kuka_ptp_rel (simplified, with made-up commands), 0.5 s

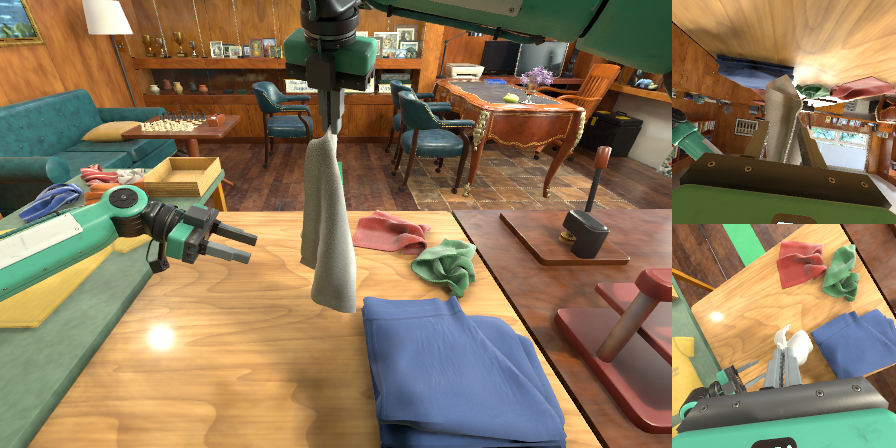R joints 129 11 -98 74 -71 91 81, 631 8 1198, 34 -1 -94, -32 -94 -11, 4. L joints 77 56 -75 96 144 -58 111, 605 166 979, -1 -93 -37, 100 -2 1, 42. Torso joints 510. Base. Head 0 32. Camera 144 2 1322, 85 0 -53, 0 -100 0

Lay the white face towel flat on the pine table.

R: PTP_REL {A1 0.07, A2 0.07, A3 0.03, A4 0.12, A5 0.01, A6 0.03, A7 0.05}
R: GRIP(1.7)
L: PTP_REL {A1 -2.20, A2 -8.48, A3 1.12, A4 -10.69, A5 2.75, A6 -8.20, A7 -7.25}
L: GRIP(39.2)
